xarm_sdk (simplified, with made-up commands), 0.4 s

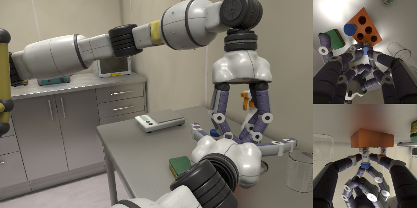R 910 113 114, 36 91 -20, -93 36 0, 21, tips 30 -20 233, 29 26 234, -29 132 227, -29 -132 227. L 906 89 145, 1 -20 -98, 100 4 0, 11, tips 30 20 233, 29 -17 233, -29 -11 234, -29 8 234. Camera 767 -521 448, -14 94 -31, 99 13 -4
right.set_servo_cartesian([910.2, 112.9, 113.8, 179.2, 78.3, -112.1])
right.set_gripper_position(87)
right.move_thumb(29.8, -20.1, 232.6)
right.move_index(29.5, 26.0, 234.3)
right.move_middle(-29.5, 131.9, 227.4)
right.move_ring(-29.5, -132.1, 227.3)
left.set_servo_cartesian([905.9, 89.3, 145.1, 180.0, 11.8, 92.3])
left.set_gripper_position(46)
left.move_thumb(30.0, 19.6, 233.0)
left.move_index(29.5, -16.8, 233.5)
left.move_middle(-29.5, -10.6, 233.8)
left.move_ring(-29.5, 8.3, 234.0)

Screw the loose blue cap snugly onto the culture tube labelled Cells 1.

right.set_servo_cartesian([910.3, 113.1, 113.8, 179.3, 78.3, -111.6])
right.set_gripper_position(22)
right.move_thumb(29.5, -0.2, 223.9)
right.move_index(29.5, -6.5, 219.7)
right.move_middle(-29.5, 131.8, 227.5)
right.move_ring(-29.5, -132.0, 227.4)
left.set_servo_cartesian([904.8, 88.8, 140.2, 179.9, 11.7, 88.8])
left.set_gripper_position(0)
left.move_thumb(29.1, -0.2, 224.0)
left.move_index(29.5, 14.2, 218.2)
left.move_middle(-29.5, 22.2, 215.9)
left.move_ring(-29.5, -25.5, 215.1)
